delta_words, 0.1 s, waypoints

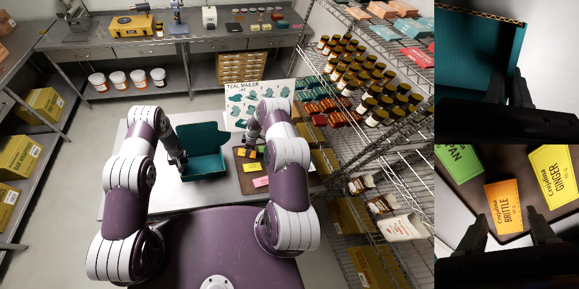R 176 846 528, 0 100 -2, -22 -2 -98, 63. L -194 854 428, 0 100 0, -99 0 -16, 13. Base. Head -8 56. Camera 901, 0 83 56, 100 0 0

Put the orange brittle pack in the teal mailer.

R left 1 down 31 tipaway 0 L right 0 tipaway 0 close 13 B500500500 E503498
